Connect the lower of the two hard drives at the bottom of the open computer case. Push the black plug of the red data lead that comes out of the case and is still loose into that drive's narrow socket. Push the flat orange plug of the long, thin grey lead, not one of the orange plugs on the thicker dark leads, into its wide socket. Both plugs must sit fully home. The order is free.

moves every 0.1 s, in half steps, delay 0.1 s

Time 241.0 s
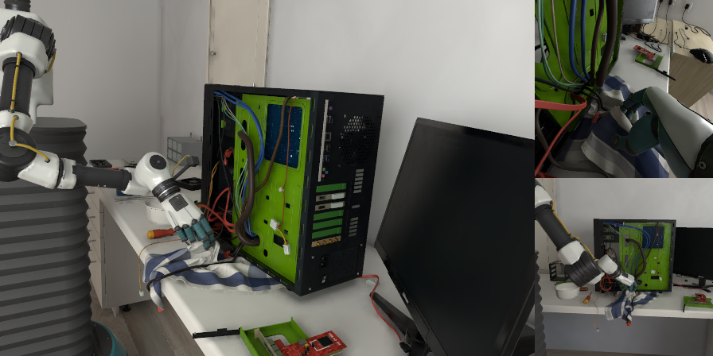C512 R465595490537590524554500416036t515521625i524572626m506573626r491539565l479538558e360542467

hold
hold
hold
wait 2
R501496488498496503500t500489500i500511500m500511500
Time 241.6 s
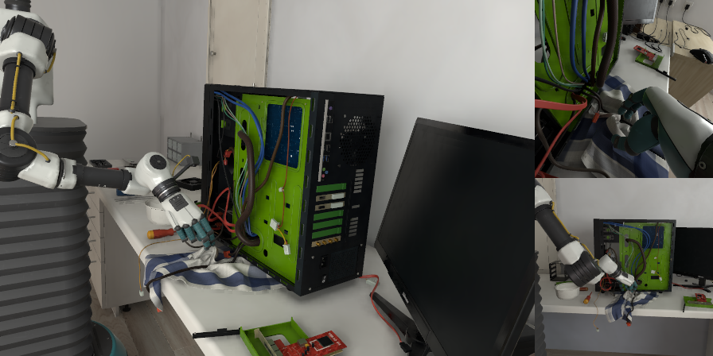C512 R465595490537590524554500416037t515521625i524572626m506573626r490540566l479539559e360542467

R501496474494490508500t500488500i500513500m500512500
R500494454490484515500i500511500
R501494442487480518500
R503496439484476520500
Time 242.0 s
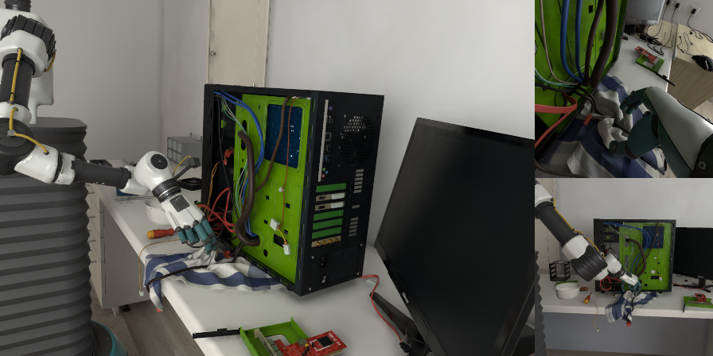C512 R464595484529593522561500420059t515510625i524584626m506584626r490540566l479539559e362537462

R505500443481474521500
R505508450477472518500
R506514456477472516500
R506526467481478514500
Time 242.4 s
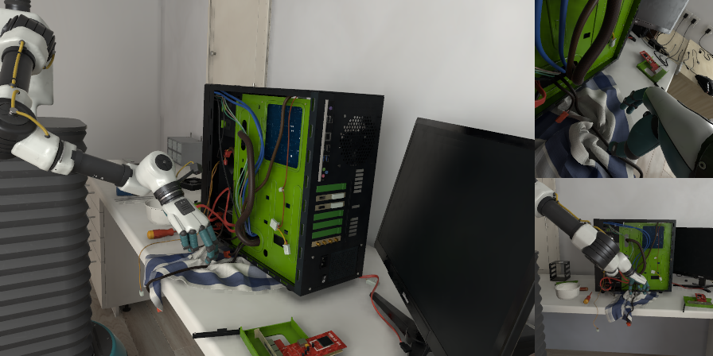C512 R465596472513598513574499433061t515509625i524585626m506585626r490540566l479539559e367526454

R507534476486484510500
R504538488491492506500
R502534494496496502500
R500526500
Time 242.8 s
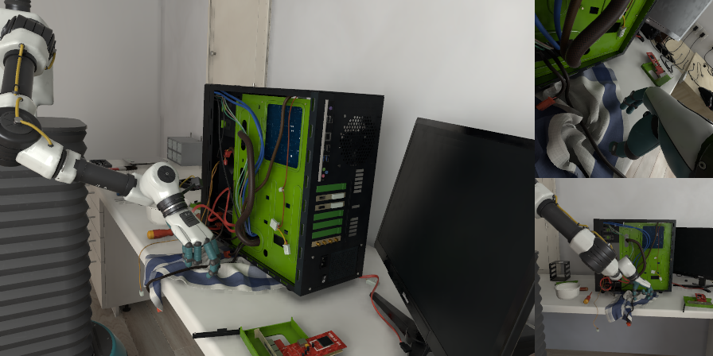C512 R466603467506600506580499440061t515509625i524585626m506585626r490540566l479539559e368531458

R500518500
R501508503
hold
hold
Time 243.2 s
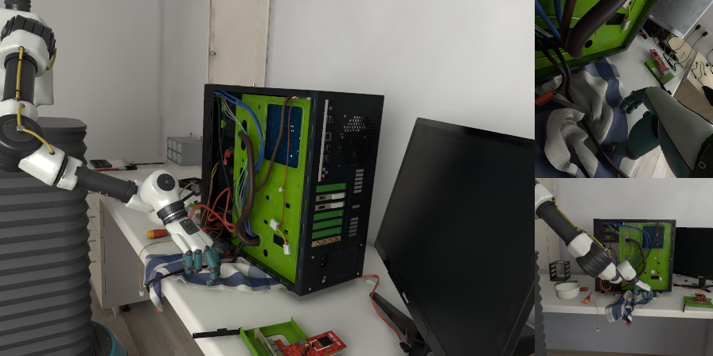C512 R466607467506600506581499441061t515509625i524585626m506585626r490540566l479539559e367535461

hold
hold
hold
R498496499
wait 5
R499498502
R499500502
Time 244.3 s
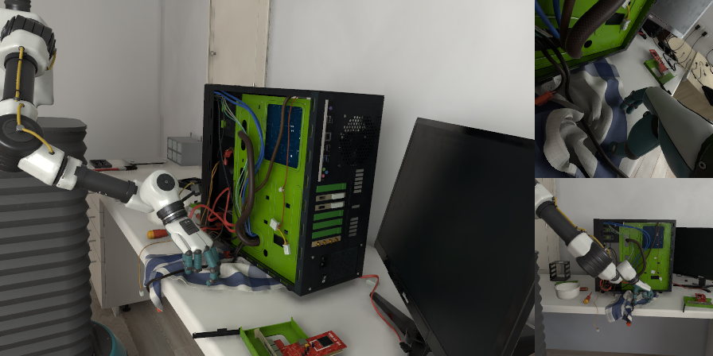C512 R466607467506600506580498441061t515509625i524585626m506585626r490540566l479539559e367534461

hold
R501500503
R501500503t500506500i500496500m500495500
hold
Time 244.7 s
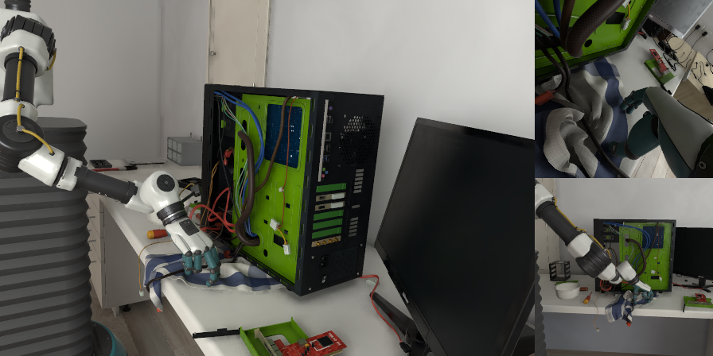C512 R466607467506600506580498441060t515509625i524585626m506585625r490540566l479539559e367535461

R499500502i500496500m500495500
Rt500504500i500495500m500495500
Rt500504500i500495500m500495500
Ri500495500m500495500
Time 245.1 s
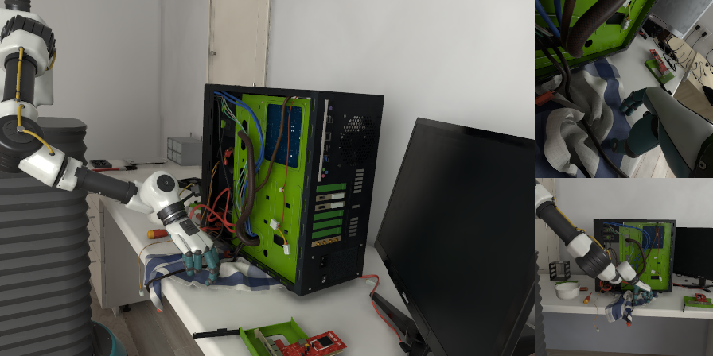C512 R466608467507600506581498441049t515515625i524579626m506579625r490540566l479539559e367535462

Rt500504500i500494500m500495500
Rt500504500i500494500m500495500
Rt500504500i500494500m500495500
R499498502t500505500i500494500m500495500
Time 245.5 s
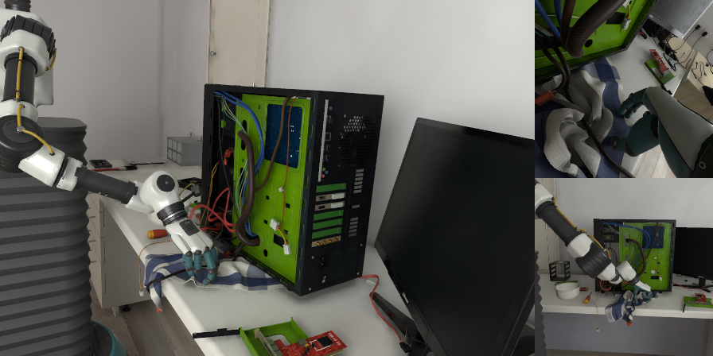C512 R466608467506600506581498441039t515519625i524572626m506573625r490540566l479539559e367535462

Rt500505500i500494500m500495500
Rt500505500i500494500m500495500
Rt500506500i500494500m500496501
Rt500506500i500494500m500496501
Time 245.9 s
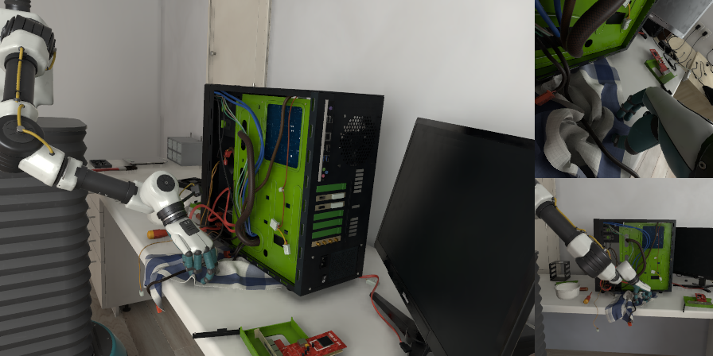C512 R466608467506600506580499441028t515523625i524565626m506567625r490540566l479539559e367535461

Rt500506500i500494500m500495500
Rt500506500i500494500m500494500
R499500502t500506500i500494500m500494500
Rt500506499i500493499m500495500
